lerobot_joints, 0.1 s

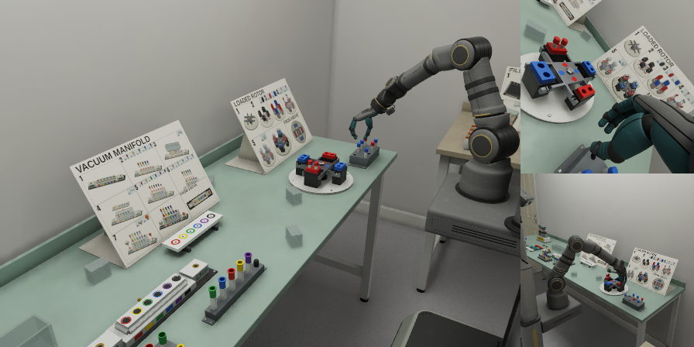R joints 29 22 -1 105 50 35 -81, 503 -155 936, 0 1 -100, 97 26 1, 22, tips 12 22 104, 20 56 105, 5 56 105. Torso joints 531. Base. Camera 2 1340 1523, 48 -76 -43, -85 -53 -1
{"j1.pos": 28.8, "j2.pos": 21.7, "j3.pos": -1.3, "j4.pos": 105.3, "j5.pos": 49.5, "j6.pos": 35.4, "j7.pos": -81.4, "grip.pos": 27, "thumb_x.pos": 12.4, "thumb_y.pos": 22.2, "thumb_z.pos": 104.4, "index_x.pos": 20.0, "index_y.pos": 56.3, "index_z.pos": 105.3, "middle_x.pos": 5.4, "middle_y.pos": 56.4, "middle_z.pos": 105.3, "t1.pos": 531.2, "forward.pos": 0.0, "left.pos": 0.0, "turn_left.pos": 0.0}

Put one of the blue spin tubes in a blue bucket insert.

{"j1.pos": 32.0, "j2.pos": 24.9, "j3.pos": -1.3, "j4.pos": 108.8, "j5.pos": 56.5, "j6.pos": 25.2, "j7.pos": -82.3, "grip.pos": 26, "thumb_x.pos": 12.5, "thumb_y.pos": 21.6, "thumb_z.pos": 104.4, "index_x.pos": 20.0, "index_y.pos": 55.8, "index_z.pos": 105.4, "middle_x.pos": 5.4, "middle_y.pos": 56.0, "middle_z.pos": 105.3, "t1.pos": 531.2, "forward.pos": 0.0, "left.pos": -0.2, "turn_left.pos": 0.0}
